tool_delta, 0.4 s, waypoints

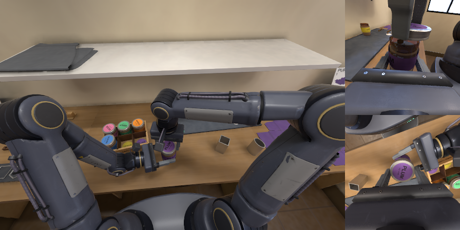R -17 453 257, 0 100 0, -99 0 13, 66. L -10 532 267, 95 14 28, 29 0 -96, 66. Base. Head -8 46. Camera 635, 0 73 69, 100 0 0

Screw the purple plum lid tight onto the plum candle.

R492501509500500500490 L501500500500500500490 B500500500 E501500
